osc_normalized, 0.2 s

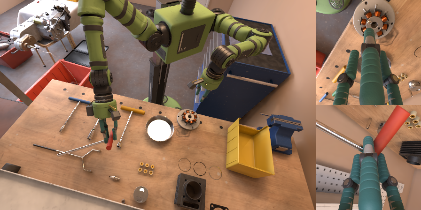R 370 -567 189, 63 -27 -73, -40 69 -60, 26. L 395 -112 202, 0 0 -100, 95 32 0, 35. Camera 629 -560 760, -43 35 -83, 53 85 8

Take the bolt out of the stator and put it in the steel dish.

[-0.153, -0.269, -0.041, -0.170, 0.026, -0.080, 0.99, 0.011, -0.064, -0.210, 0.001, -0.006, -0.088, 0.32]
